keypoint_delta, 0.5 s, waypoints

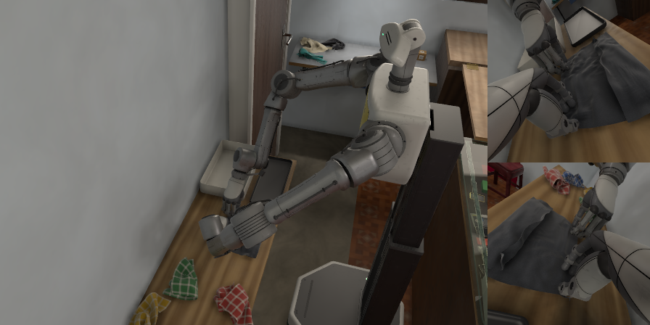R -22 1354 1236, -1 100 -1, -45 -2 -89, 23, tips 15 29 135, 25 68 136, 7 67 135, -11 68 131. L -70 1354 1087, 0 100 1, -11 2 -99, 23, tips 15 -30 134, 24 -70 135, 7 -68 135, -12 -67 132. Base. Camera 1371, 1 66 75, 100 -1 0

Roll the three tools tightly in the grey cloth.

R498504495490499480509499517t502511499i500489500m500490500r500490500 L501502506503500517499500485t502492500i500508500m500510500r500512499 B500500500
